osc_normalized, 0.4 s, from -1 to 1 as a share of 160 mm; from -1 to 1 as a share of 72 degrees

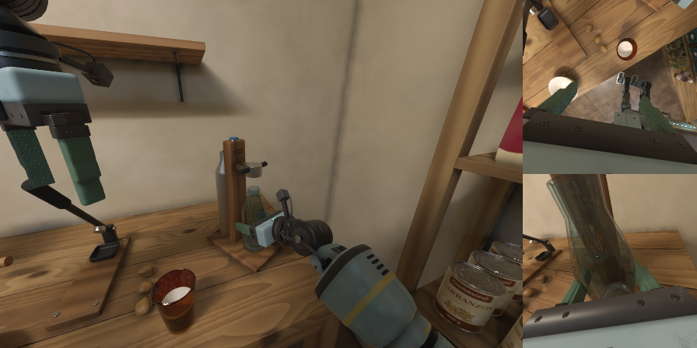R 638 261 106, 36 89 -28, 93 -38 0, 70. L 315 349 336, 0 0 -100, 0 -100 0, 110. Camera 220 39 427, 86 38 -34, 41 -91 0

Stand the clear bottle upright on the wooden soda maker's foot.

[0.003, 0.010, -0.037, 0.000, 0.000, 0.000, -0.10, 0.000, 0.004, -0.001, 0.000, 0.000, 0.000, -1.00]
